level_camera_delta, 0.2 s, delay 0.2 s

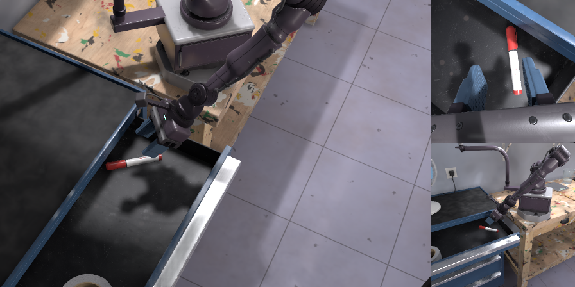R -48 1187 845, -63 75 -19, -30 -1 95, 48. Camera 1290, 7 81 58, 100 -9 0

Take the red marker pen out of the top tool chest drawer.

R500509501499507499500
